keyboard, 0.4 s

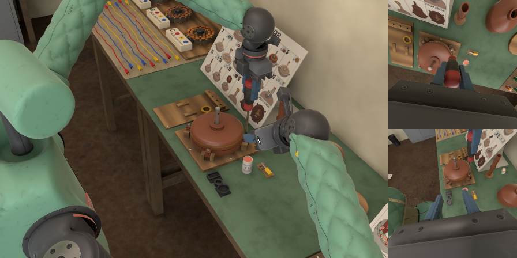R 152 719 824, -34 64 69, 90 0 44, 46. L 156 744 1034, 0 100 1, 49 1 -87, 29. Camera 963, 0 65 76, 100 1 0

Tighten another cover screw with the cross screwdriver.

L> f1 q49 x29
